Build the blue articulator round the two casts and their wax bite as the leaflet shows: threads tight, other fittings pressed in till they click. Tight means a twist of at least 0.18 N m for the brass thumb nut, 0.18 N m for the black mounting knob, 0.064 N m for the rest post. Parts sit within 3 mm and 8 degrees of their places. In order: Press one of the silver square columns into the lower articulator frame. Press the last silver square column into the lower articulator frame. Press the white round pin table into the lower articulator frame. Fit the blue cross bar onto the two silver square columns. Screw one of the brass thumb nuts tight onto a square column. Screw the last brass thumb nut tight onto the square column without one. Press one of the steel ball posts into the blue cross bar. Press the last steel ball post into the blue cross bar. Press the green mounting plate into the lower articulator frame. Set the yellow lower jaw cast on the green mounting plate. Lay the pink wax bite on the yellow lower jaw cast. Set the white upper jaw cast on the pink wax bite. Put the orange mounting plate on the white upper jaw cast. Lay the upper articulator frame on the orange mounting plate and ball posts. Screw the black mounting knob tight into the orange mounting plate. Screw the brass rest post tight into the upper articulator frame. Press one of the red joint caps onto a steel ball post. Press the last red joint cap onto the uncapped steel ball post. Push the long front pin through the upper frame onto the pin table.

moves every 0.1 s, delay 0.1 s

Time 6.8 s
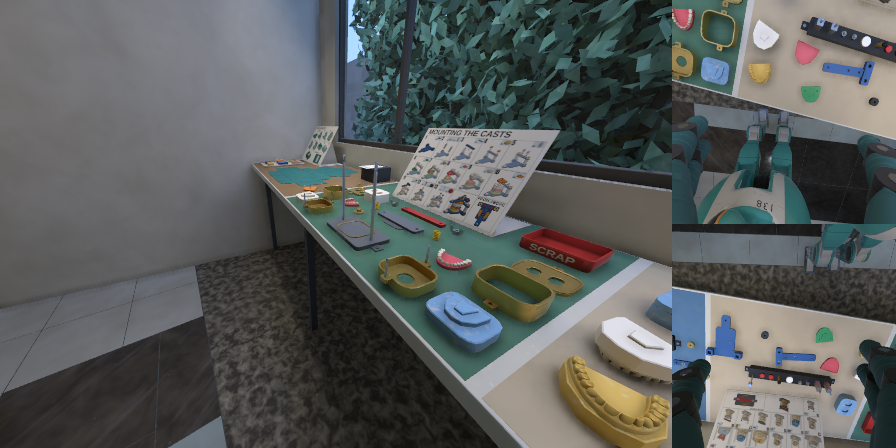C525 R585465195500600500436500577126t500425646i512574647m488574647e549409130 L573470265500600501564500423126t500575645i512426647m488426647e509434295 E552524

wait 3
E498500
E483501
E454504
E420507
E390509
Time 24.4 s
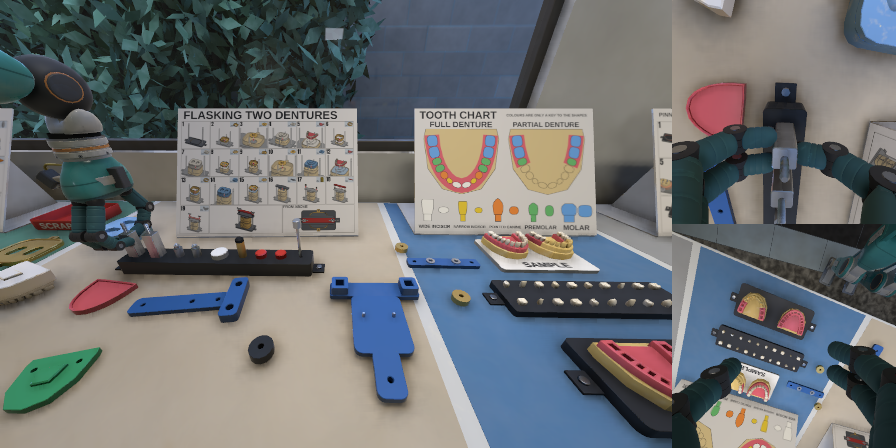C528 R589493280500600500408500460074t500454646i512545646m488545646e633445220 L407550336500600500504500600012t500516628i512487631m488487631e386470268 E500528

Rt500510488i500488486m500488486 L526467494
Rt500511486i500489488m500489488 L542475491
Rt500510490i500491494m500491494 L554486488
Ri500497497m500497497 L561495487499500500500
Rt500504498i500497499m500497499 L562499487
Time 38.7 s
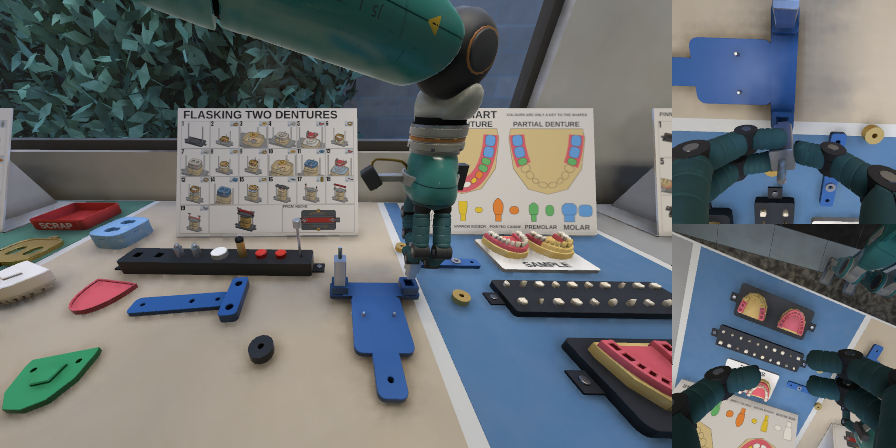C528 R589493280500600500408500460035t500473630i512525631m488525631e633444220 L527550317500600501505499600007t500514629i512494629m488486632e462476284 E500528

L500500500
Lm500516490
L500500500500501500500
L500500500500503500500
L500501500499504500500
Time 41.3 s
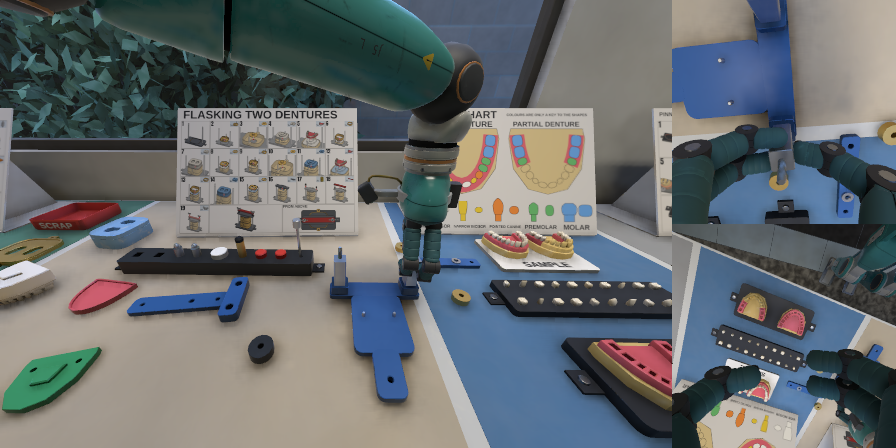C528 R589493280500600500408500460035t500473630i512525630m488525630e633444220 L527555318500600498517502599007t500514629i512495630m488485631e463480283 E500528

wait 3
Lt500488493m500517490
Lt500494497i500501500m500510495
Lt500501500i500499500m500501500
Lt500502500i500498500m500498500
Lt500503500i500497500m500497500
Lt500504500i500495500m500496500
Lt500508500i500486500m500492499
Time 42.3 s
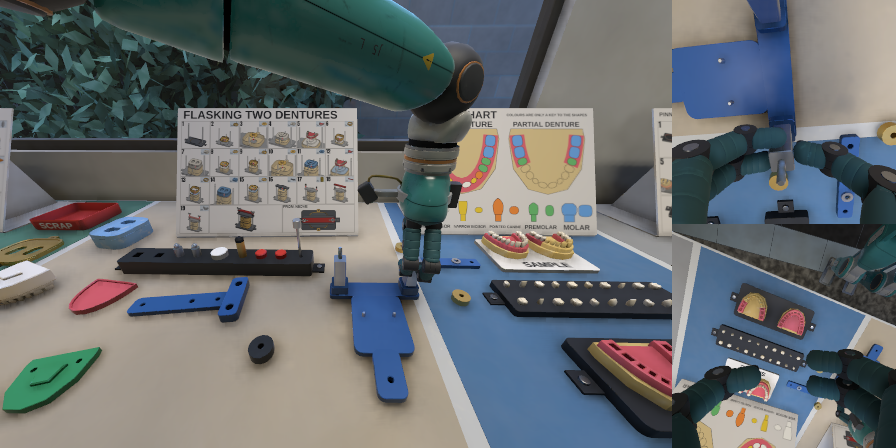C528 R589493280500600500408500460035t500473630i512525631m488525630e633444220 L527555318500600499517501599013t500517630i512492630m488482632e463480283 E500528

Li500485499m500491499
Lt500505500i500487500m500496499
Li500494501
Li500498501m500502500
hold
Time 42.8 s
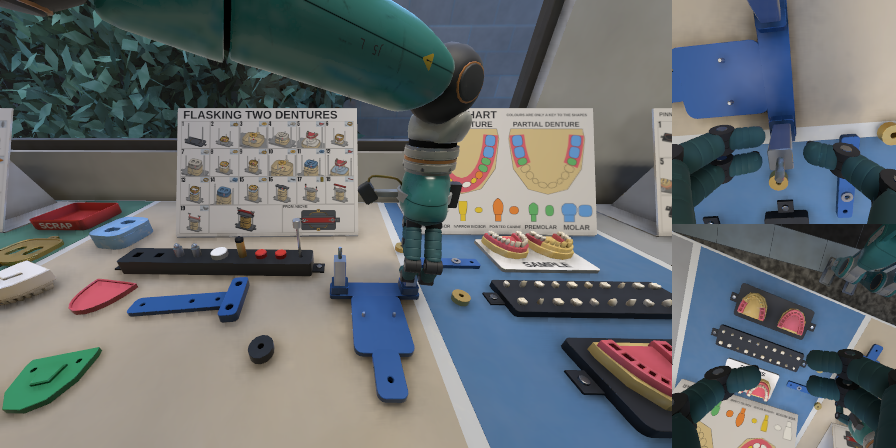C528 R589493280500600500408500460035t500473630i512525631m488525631e633444220 L527555318500600499517501599031t500525630i512477631m488476631e463480283 E500528

Lm500501500
L500493500
L500482500i500499500m500499500
L494470502t500504500i500496500m500496500
L484462504500499500500
L467467507499498500500
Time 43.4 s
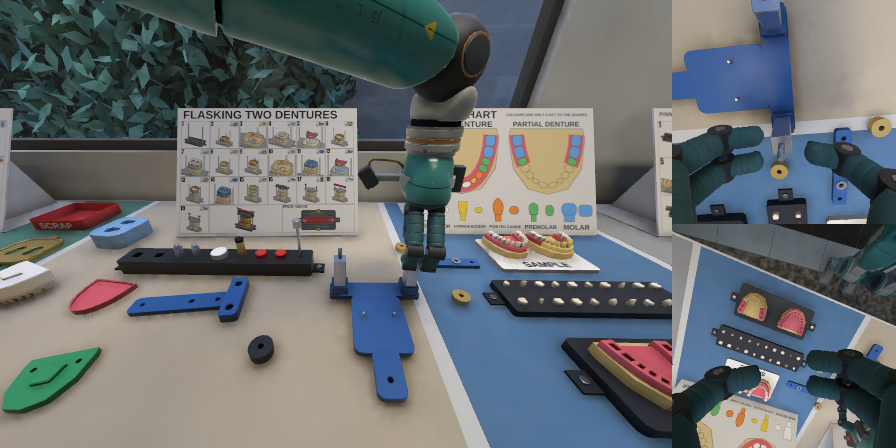C528 R589493280500600500408500460035t500473630i512525631m488525631e633444220 L525545318500600499517501599035t500526630i512475631m488475631e458473285 E500528

L451480510499497500500m500498500
L441492511500496500500
L439497512500496500500
L439499512500497501500
L440501512500497501500
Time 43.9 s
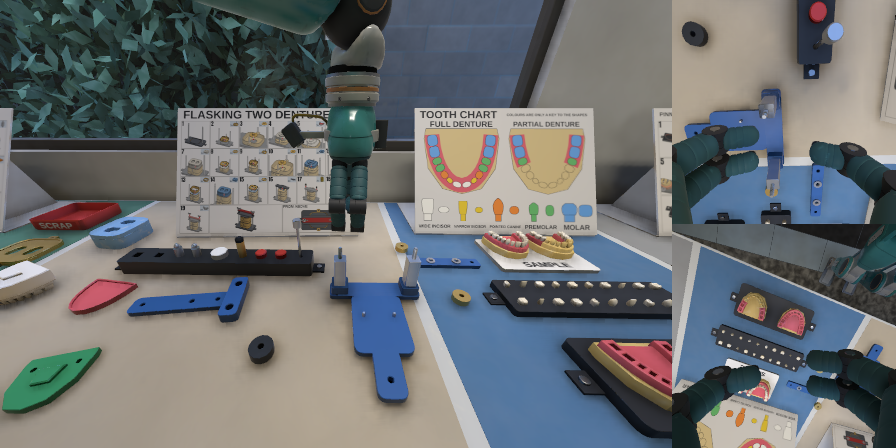C528 R589493280500600500408500460035t500473630i512525631m488525631e633444220 L497537324500600499510501599039t500529630i512473631m488472631e431468287 E500528

L439501512500497500500
L439500512500497500500
L440501512500497500500
L440503513500496501500
L445511512500496501500
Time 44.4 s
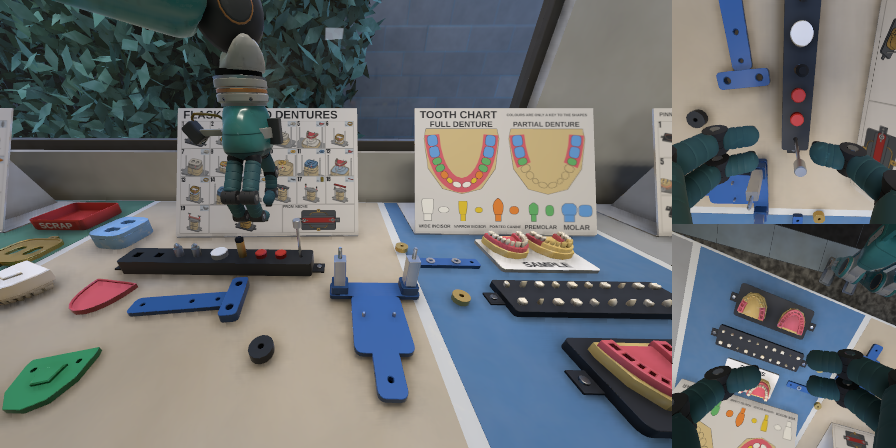C528 R589493280500600500408500460035t500473630i512525631m488525631e633444220 L464538330500600500505500600039t500529630i512473631m488472631e408467281 E500528

L453522509500497500500
L467530506500498500500
L482532504500498500500
L493523502
L498510500
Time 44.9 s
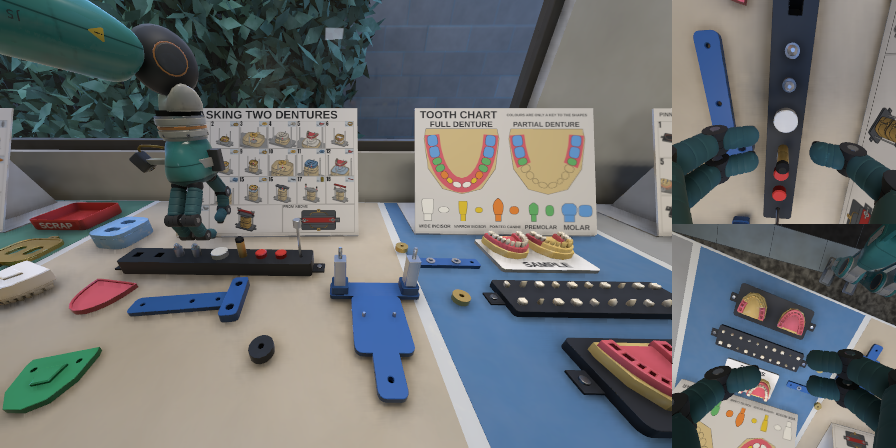C528 R589493280500600500408500461035t500473630i512525630m488525631e633445220 L445551334500600499500501600039t500529630i512473631m488472631e401474278 E500528

hold
hold
L501501500
hold
R500500500 L500503500
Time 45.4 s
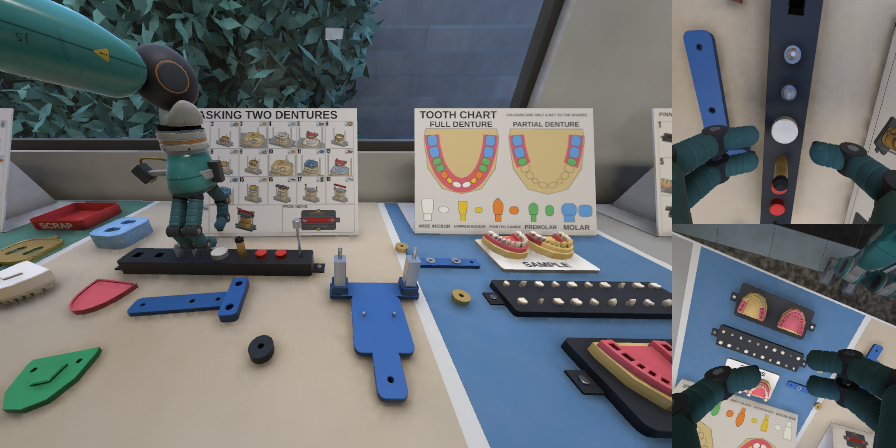C528 R589493280500600500408500461035t500473630i512525630m488525631e633445220 L445552334500600499500501600039t500529630i512473631m488472631e401474278 E500528

L500512501
L501521502501500500500
L501522502
L501517501
L500509500
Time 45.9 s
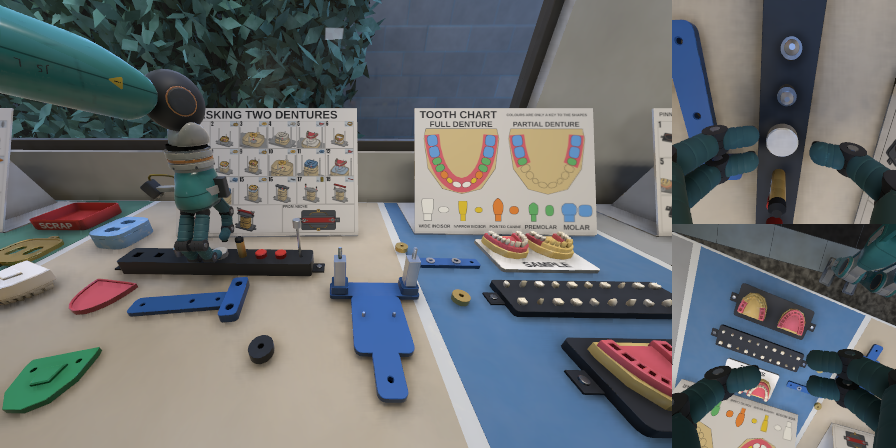C528 R589493280500600500408500460035t500473630i512525631m488525631e633444220 L445561335500600500500500600039t500529630i512473631m488472631e403479278 E500528

L500503500
hold
Lt500494500i500505500m500505500
hold
Lt500495500i500505500m500505500
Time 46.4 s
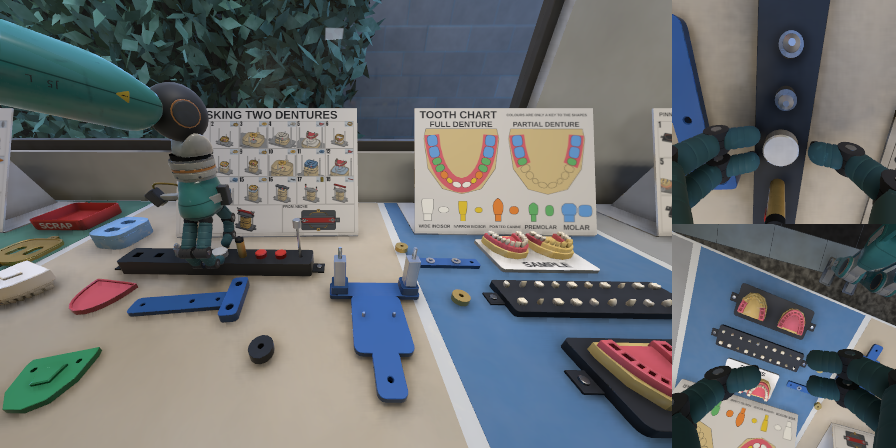C528 R589493280500600500408500461035t500473630i512525631m488525630e633444220 L445562335500600500500500600032t500525630i512476631m488476631e403480278 E500528

Lt500497500i500505500m500505500
Li500505500m500505500
Lt500498500i500505500m500505500
Lt500497500i500505500m500505500
Lt500497500i500499500m500501500
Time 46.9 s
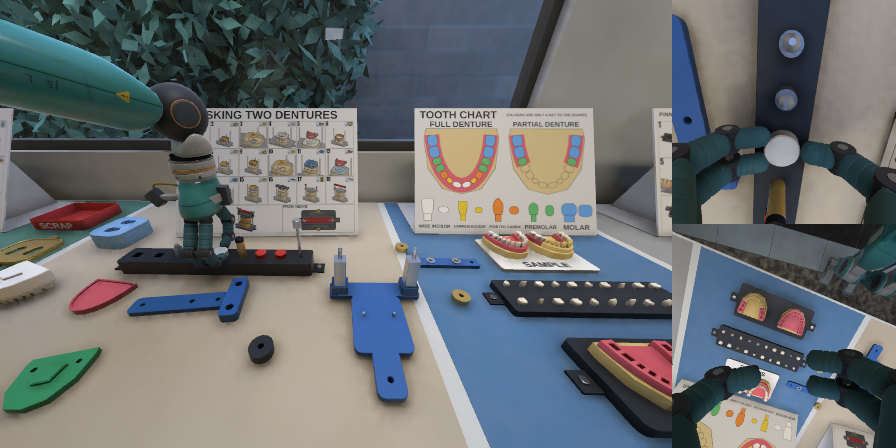C528 R589493280500600500408500460035t500473630i512525631m488525630e633444220 L445562335500600500500500600022t500521630i512482631m488482631e403480278 E500528

Lt500499500i500499500m500499500
Lt500496497i500505498m500505498
L500500500t500492495i500510496m500509496
hold
Lt500492495i500510495m500510495
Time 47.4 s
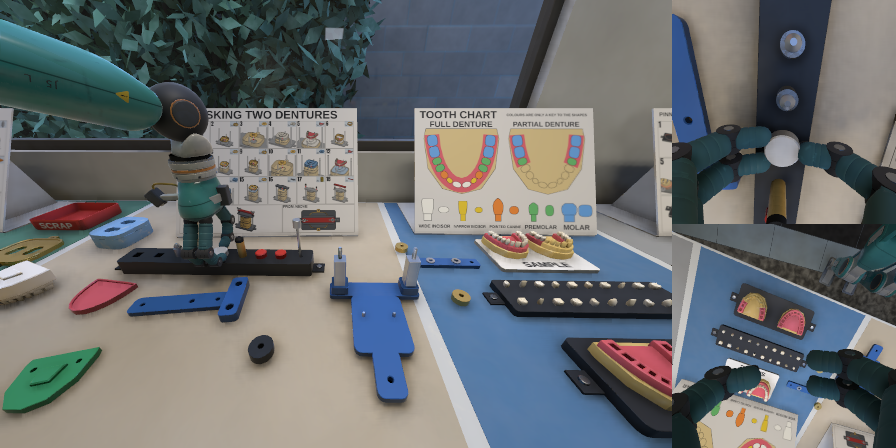C528 R589493280500600500408500460035t500473630i512525631m488525630e633444220 L445562335500600500500500600019t500519629i512482631m488482631e403480278 E500528

hold
Lt500490495i500511495m500511495
L500497501i500512494m500512494
L500488501
L504477498
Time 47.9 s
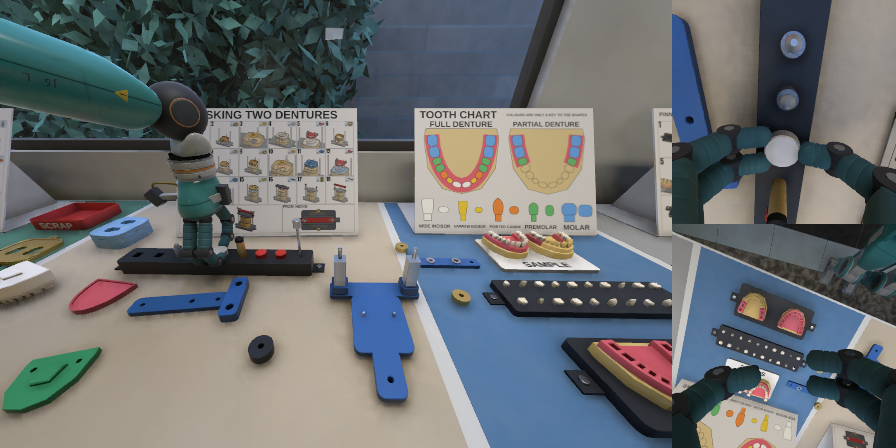C528 R589493280500600500408500460035t500473630i512525631m488525631e633444220 L445560335500600500500500600019t500519629i512482631m488483631e403479278 E500528

L515471489
L529473478499500500500
L541481470
L548491465499500500500e514491508
L550498462498500501500
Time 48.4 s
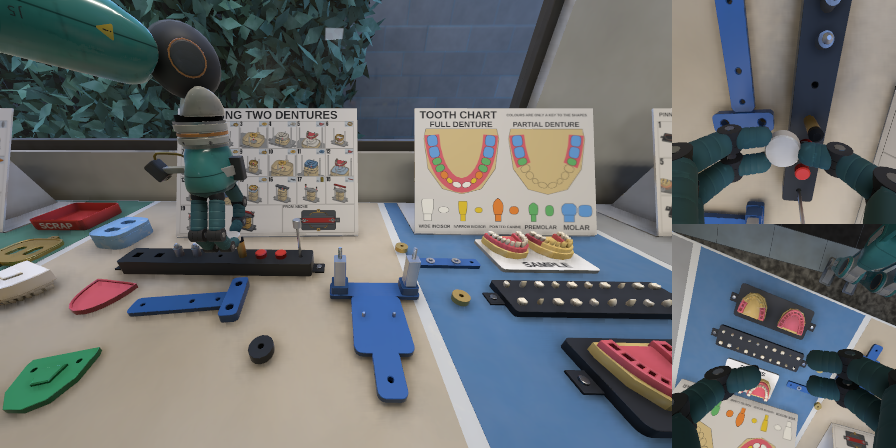C528 R589493280500600500408500461035t500473630i512525631m488525631e633445220 L462548323500600500500500600019t500519629i512483631m488483631e405471280 E500528

L551499462
L551500462
L550500462499500500500
L550500462
L551500463499500500500
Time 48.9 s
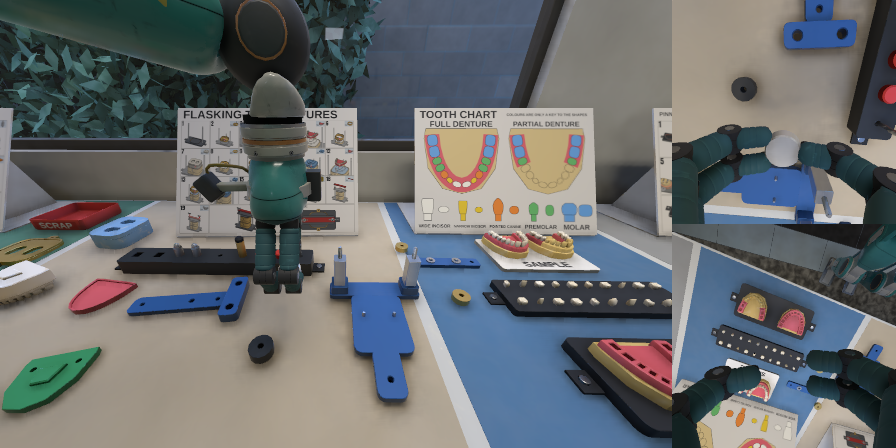C528 R589493280500600500408500460035t500473630i512525630m488525630e633444220 L489548302499600499500501600019t500519629i512483631m488483631e420472285 E500528

L550504463498500500500
L547509465
L538518472
L527526480
L514528489
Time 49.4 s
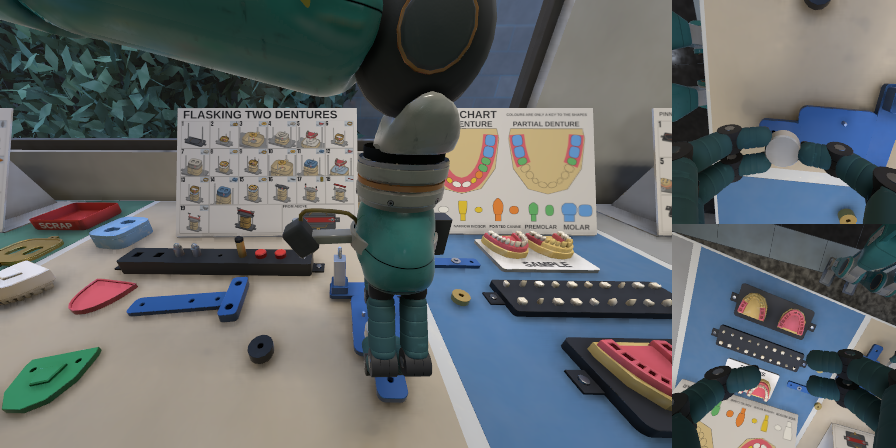C528 R589493280500600500408500461035t500473630i512525630m488525630e633444220 L512556286498600497499503600019t500519629i512483631m488483631e440479287 E500528

L505524497
L500513500
L499504500
hold
hold
hold
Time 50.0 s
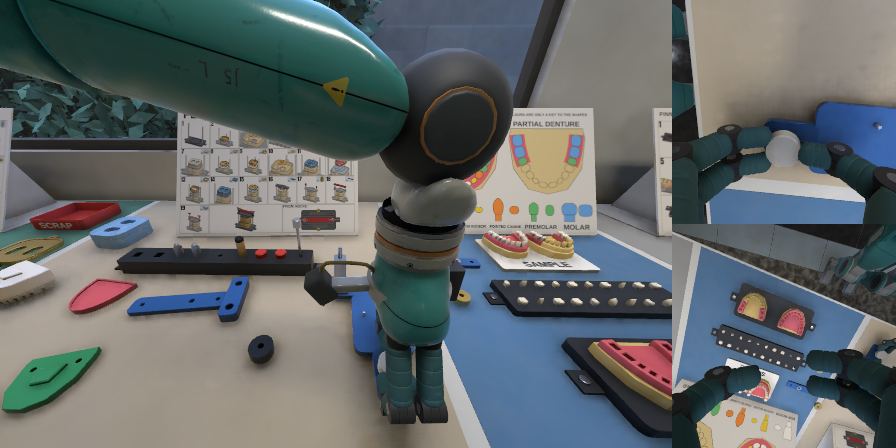C528 R589493280500600500408500460035t500473630i512525631m488525631e633444220 L513562285499600497500503600019t500519629i512483631m488483631e442483286 E500528

hold
L500499500
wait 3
L500501500
L500503500500500499500
L501505499
L501505499500500499500
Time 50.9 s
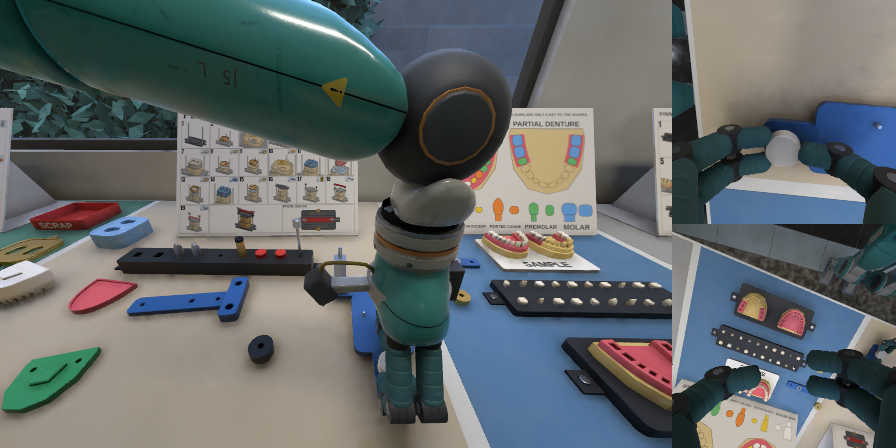C528 R589493280500600500408500460035t500473630i512525631m488525631e633444220 L513563285500600497500503600019t500519629i512483631m488483631e442483286 E500528

L501505499
L500505500
L500505500
L500505500t500491496i500512493m500512493
L500507500
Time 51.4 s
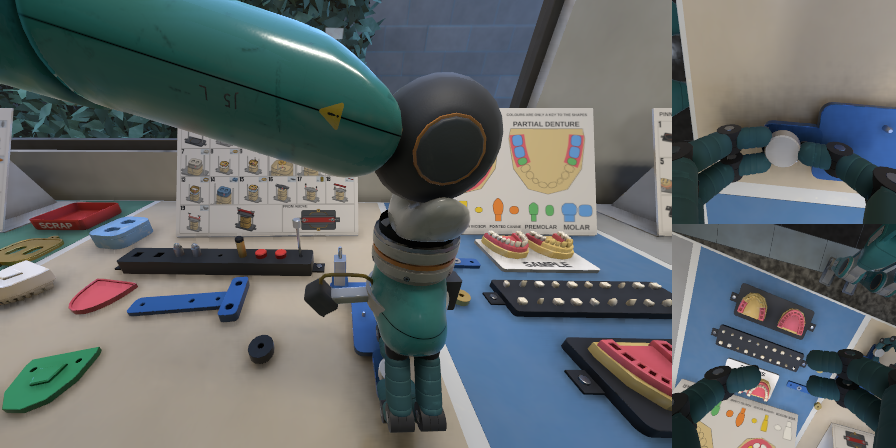C528 R589493280500600500408500460035t500473630i512525631m488525631e633444220 L513565284500600497500503600019t500519628i512483631m488483631e442485286 E500528

L500507501
L500504501
hold
hold
L500500501
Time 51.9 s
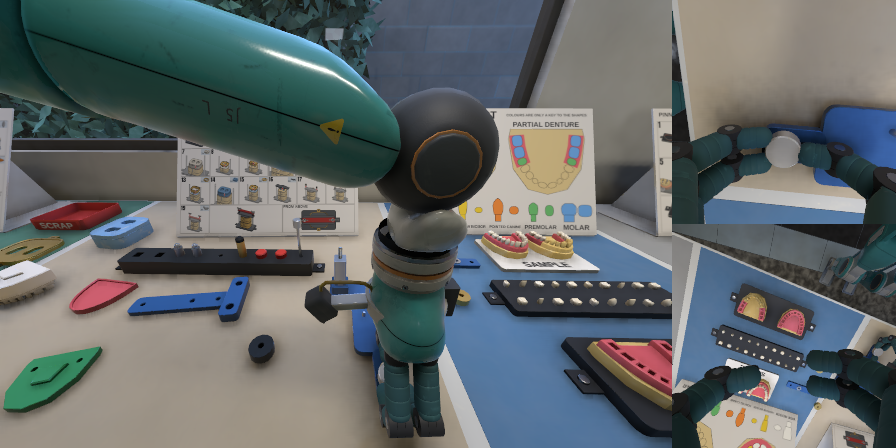C528 R589493280500600500408500461035t500473630i512525630m488525631e633445220 L513566284500600497500503600019t500519628i512483630m488483630e442486286 E500528

hold
hold
hold
L500500500
hold
hold
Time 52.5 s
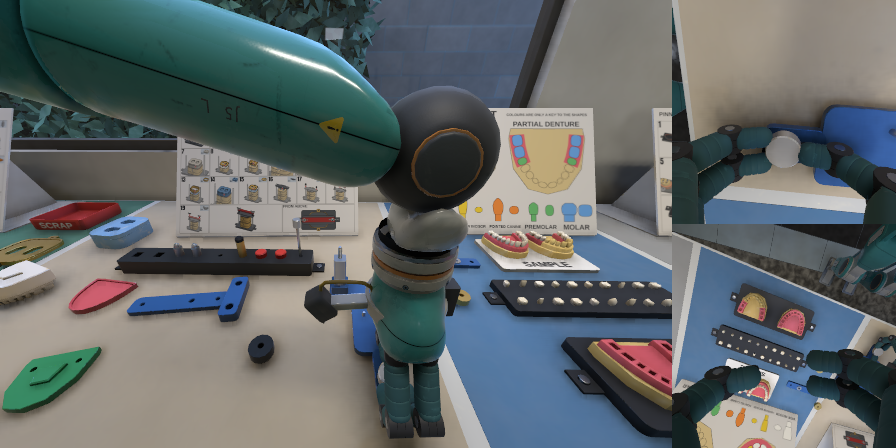C528 R589493280500600500408500460035t500473630i512525631m488525630e633444220 L513566284500600497500503600019t500519628i512483630m488483630e442485286 E500528

hold
Lt500492498i500511494m500510494
Lt500496499i500505498m500505498
Lt500501500i500499500m500499500
Lt500502500i500498500m500498500
Lt500503500i500497500m500497500
Lt500504500i500496500m500496500
Lt500508502i500493500m500492500
Lt500509502
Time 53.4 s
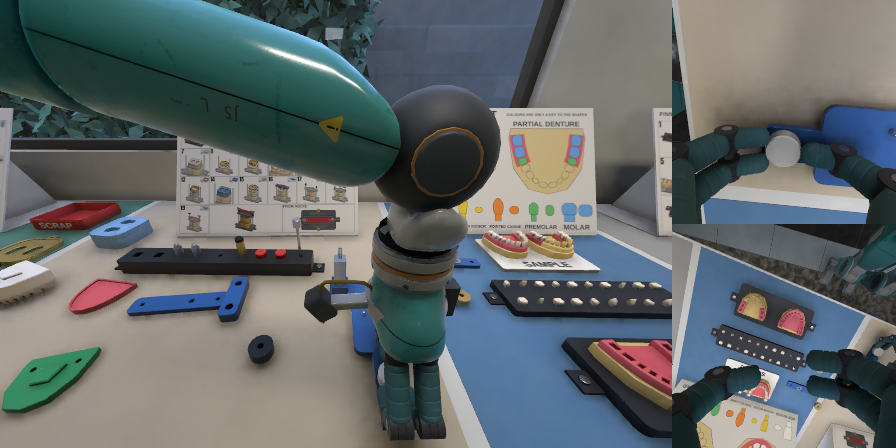C528 R589493280500600500408500460035t500473630i512525630m488525631e633444220 L513566284500600497500503600026t500523628i512479630m488480630e442485286 E500528

Lt500508502i500495500
Lt500506502
Lt500505502
hold
Li500499500m500499500
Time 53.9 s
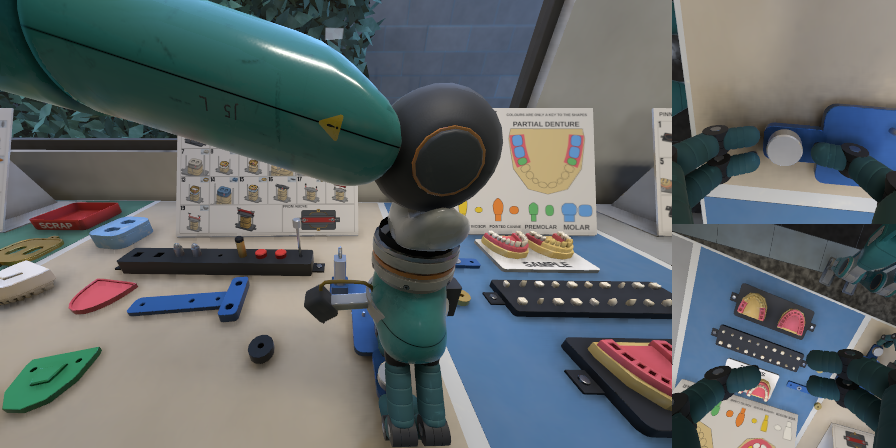C528 R589493280500600500408500460035t500473630i512525630m488525630e633444220 L513566284500600498500502600040t500530629i512473630m488474631e442485286 E500528

R496507506500497500500 L500493501
R490516514500493500500 L500481502500498500500
R483526524500488500500 L500465502500495500500t500498500
R478532530500483500500 L500452501499493500500t500496499
R476536534500480500500 L500444501500491501500
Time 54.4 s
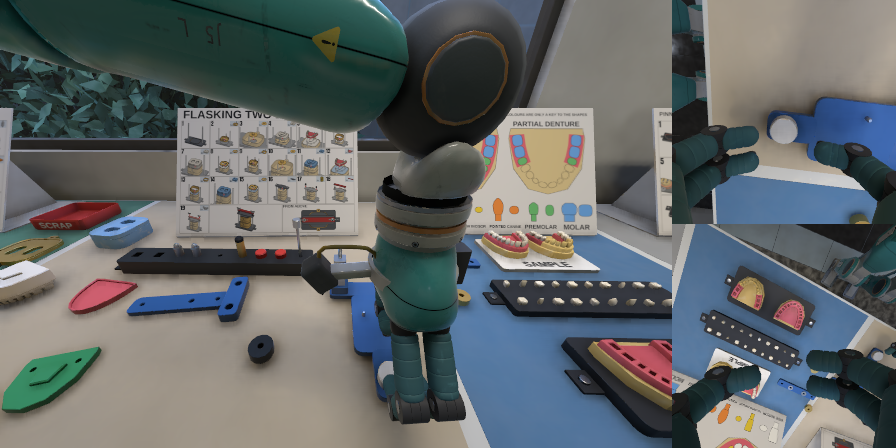C528 R581505291500600499419500442035t500473630i512525631m488525631e631449232 L513549284501600497492503600040t500530630i512473630m488473631e440477287 E500528

R474538536501478500500 L499440500500490501500
R473540537501477500500 L498440500500489501500
R474540537501477500500 L496441500500489501500
R474540537501478500500 L486445500499490500500
R474539537501478500500e473522536 L472451500499490500500
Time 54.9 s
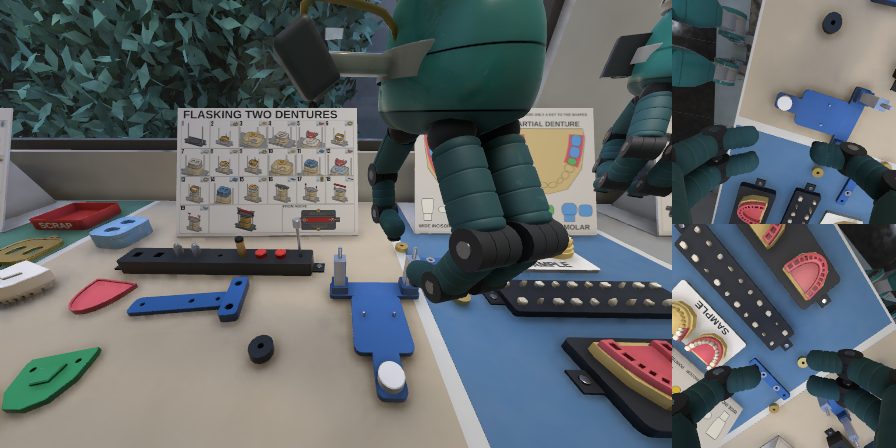C528 R568524309500600499446499416035t500473630i512525631m488525631e620462256 L511520284501600498474502596039t500529630i512473630m488473631e436459287 E500528

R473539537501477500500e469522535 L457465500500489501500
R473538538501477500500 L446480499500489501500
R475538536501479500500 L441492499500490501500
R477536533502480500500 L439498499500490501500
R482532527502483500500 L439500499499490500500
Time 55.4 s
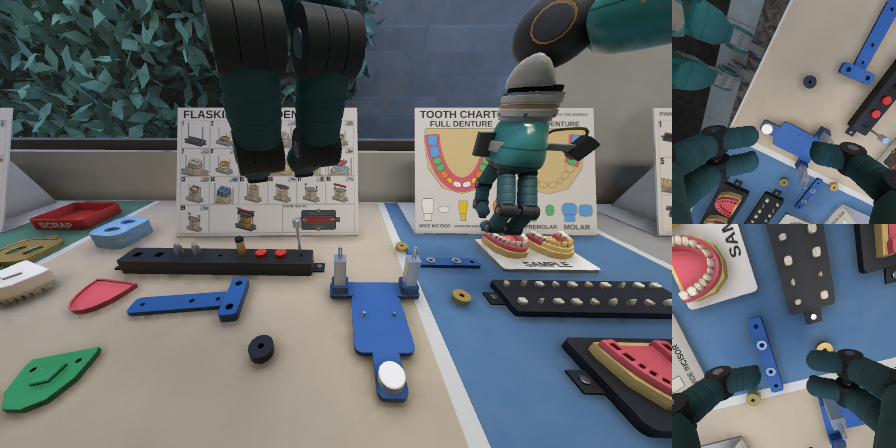C528 R554545329499600499484499401035t500473630i512525631m488525631e603475272 L482509284500600499455501589039t500529630i512473630m488473631e408453279 E500528

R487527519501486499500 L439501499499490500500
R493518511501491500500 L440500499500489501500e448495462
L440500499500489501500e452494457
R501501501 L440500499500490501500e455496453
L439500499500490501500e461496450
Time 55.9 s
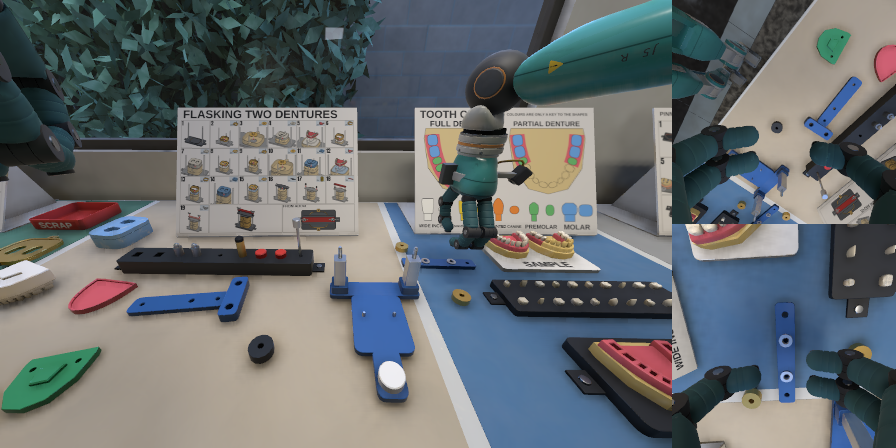C528 R551553334500600500497500400035t500473630i512525631m488525631e596479276 L449509284501600499438501579039t500529630i512473630m488473631e379451257 E500528

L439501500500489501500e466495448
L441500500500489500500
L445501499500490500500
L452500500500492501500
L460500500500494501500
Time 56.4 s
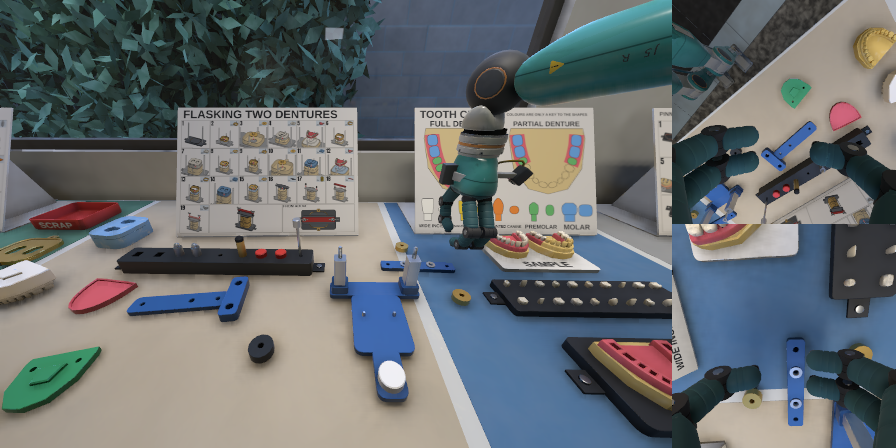C528 R551553334500600500497500400035t500473630i512525631m488525631e596479276 L416509283501600499424501565039t500529630i512473630m488473631e365448231 E500528

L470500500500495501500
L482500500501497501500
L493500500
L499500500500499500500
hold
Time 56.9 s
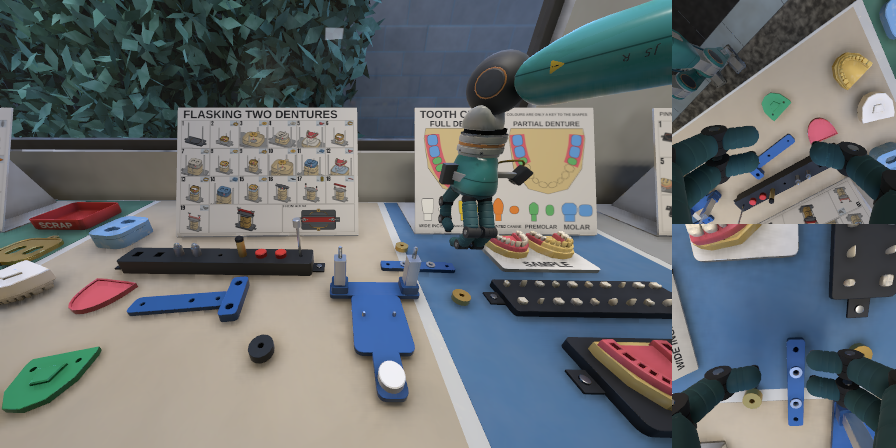C528 R551553334500600500497500400035t500473630i512525631m488525631e596480276 L409509283500600500422500562039t500529630i512473630m488473631e363447225 E500528

R499500500
R496495500500496500500
R491488499500490500500
R490488498500477499500
R492493498500462499500
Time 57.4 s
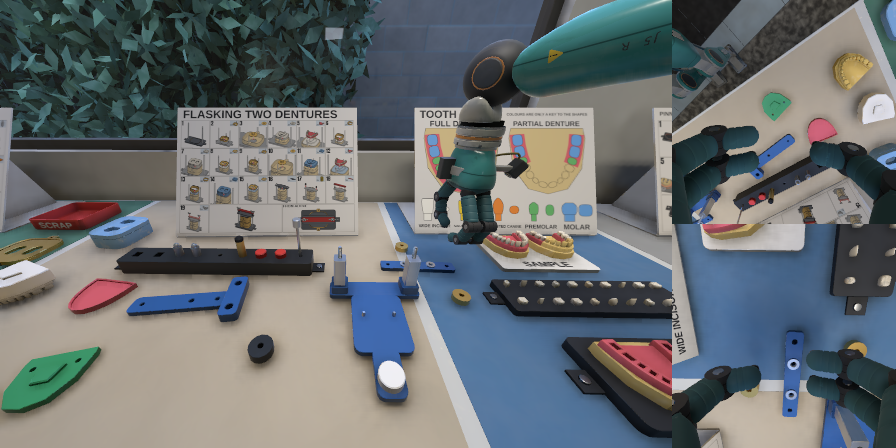C528 R548549334500600500515500401035t500473630i512525631m488525631e595478277 L409509283500600500421500562039t500529630i512473630m488473631e363447225 E500528

R494498499499453500500
R495499500499451500500
R495499499500451500500
R494499499500451500500
R494499499500450500500
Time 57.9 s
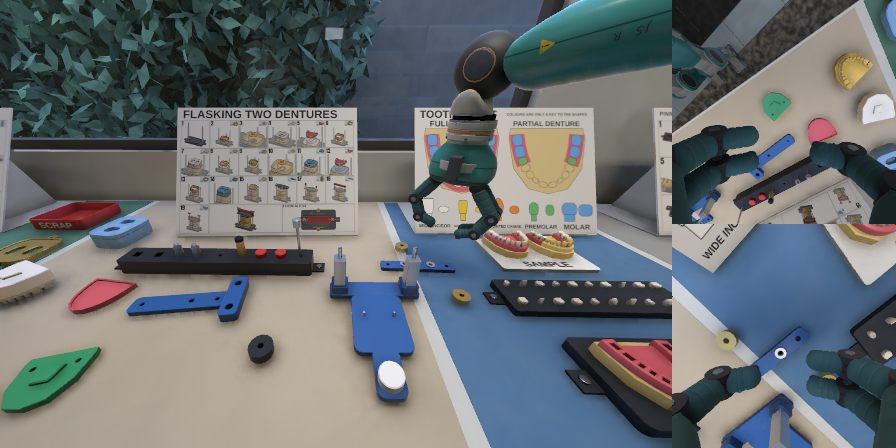C528 R545548333500600500587500450035t500473630i512525631m488525631e594477277 L409509283500600500421500562039t500529630i512473630m488473631e363447225 E500528

R494500499500450500500
R494500499500450499500
R494500499500450499500
R494500499499450500500
R494501499499451500500
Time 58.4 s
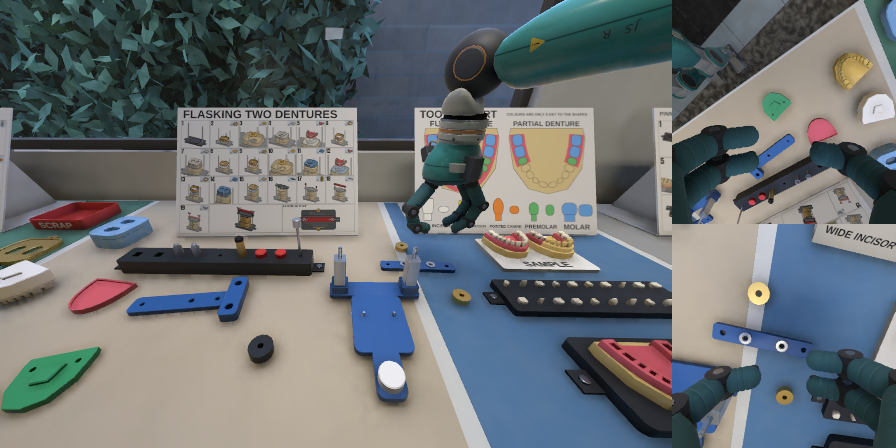C528 R541548333500600500587500549035t500473630i512525631m488525631e592477278 L409509283500600500421500562039t500529630i512473630m488473631e363447225 E500528

R495501499500451500500
R495502499500450500500
R495502499499451499500
R494502499499451499500
R492507499500463500500
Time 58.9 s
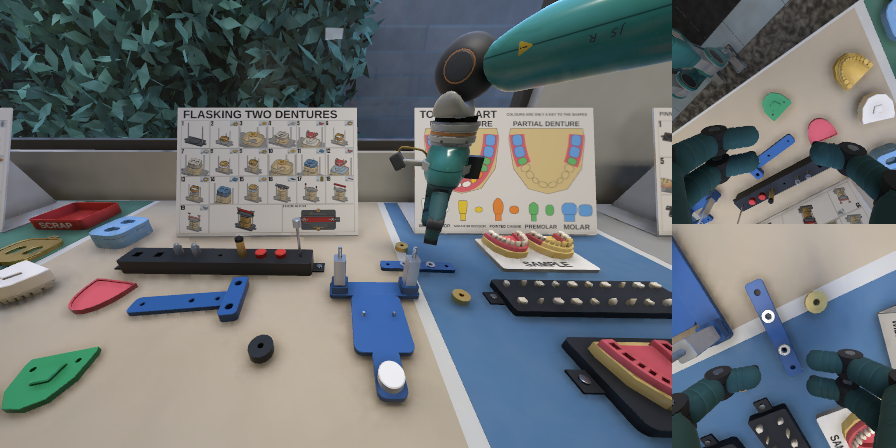C528 R538549332501600500523500597035t500473630i512525631m488525631e590477279 L409509283500600500421500562039t500529630i512473630m488473631e363447225 E500528

R490514498500480500500
R493513498500493500500
R497505499500498500500
hold
R500500500
hold
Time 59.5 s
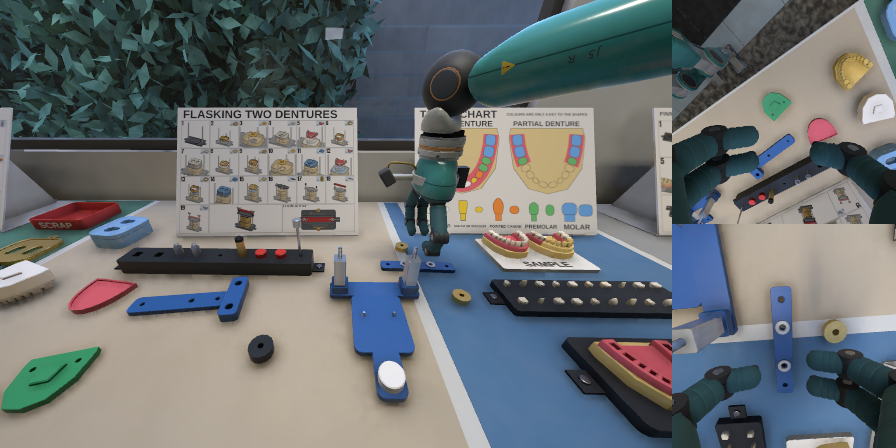C528 R535553332501600500505500600035t500473630i512525631m488525631e588480280 L409509283500600500421500562039t500529630i512473630m488473631e363447225 E500528

R500507500
R500517499500501501500
R500523499
R501523499
R500520500
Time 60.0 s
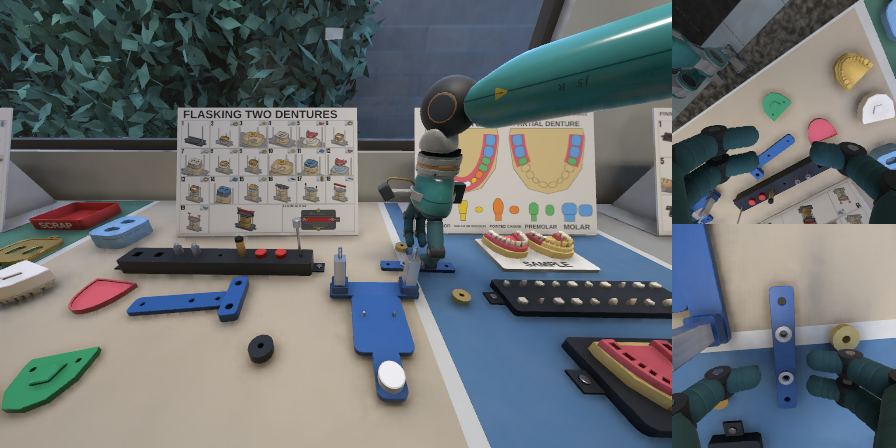C528 R535562331500600500506500600035t500473630i512525631m488525631e587484279 L409509283500600500421500562039t500529630i512473630m488473631e363447225 E500528

R500515499
R500509500
hold
hold
Ri500498500m500498500
